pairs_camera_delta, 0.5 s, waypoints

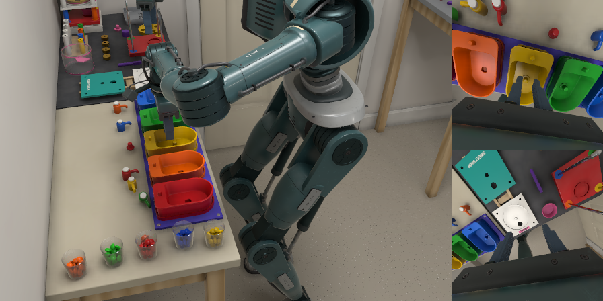R -225 -376 1473, 0 78 63, 7 -63 77, 60. L -144 -48 1232, 0 78 63, -23 -61 76, 22. Base. Camera 801, 0 -78 -63

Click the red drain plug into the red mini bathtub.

R: position x=+0 y=+0 z=+0 | L: position x=-96 y=-15 z=-3 rotation rx=+0.0 ry=+0.1 rz=+0.0 grip=+3 | base forward=+0 left=+0 turn_left=+0.0
